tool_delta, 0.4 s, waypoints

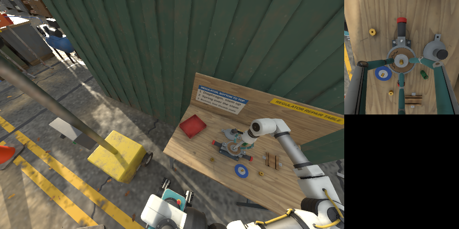R 462 810 290, 0 100 0, 84 0 55, 51, tips 0 -32 199, 28 16 199, -27 16 199. Base. Camera 944, 0 82 58, 100 1 0

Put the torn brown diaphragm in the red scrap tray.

R501499523500500501474t500514500i487493500m511494500 B500500500
